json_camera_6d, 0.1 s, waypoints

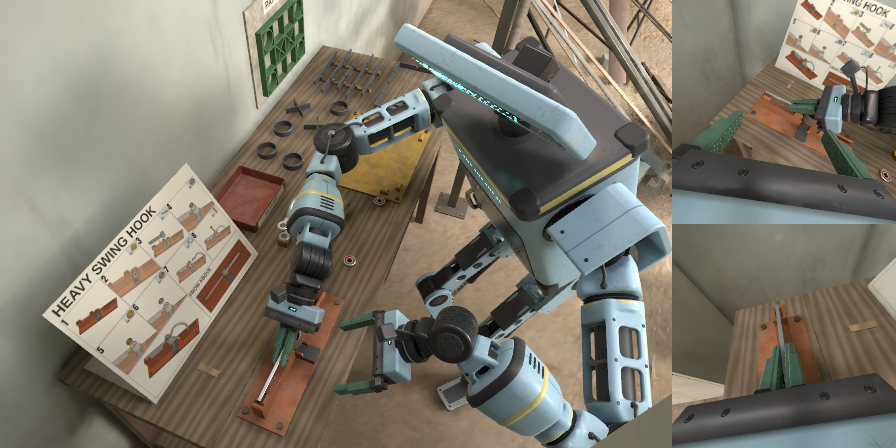R -115 275 977, -30 95 -4, -93 -29 24, 6. L 16 238 858, -82 31 49, 9 -77 63, 110. Base. Camera 1001, 1 -64 -77
{"right": {"position": [-0.115, 0.275, 0.977], "rotation": [-0.215, -0.111, -0.970, -0.928, -0.285, 0.238], "gripper": 0.006}, "left": {"position": [0.016, 0.238, 0.858], "rotation": [-0.569, -0.558, -0.604, 0.087, -0.771, 0.631], "gripper": 0.110}, "base": [0.000, 0.000, 0.000]}

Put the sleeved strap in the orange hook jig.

{"right": {"position": [-0.115, 0.274, 0.978], "rotation": [-0.215, -0.107, -0.971, -0.925, -0.296, 0.238], "gripper": 0.026}, "left": {"position": [0.016, 0.239, 0.857], "rotation": [-0.569, -0.558, -0.604, 0.087, -0.771, 0.631], "gripper": 0.110}, "base": [0.000, 0.000, 0.000]}
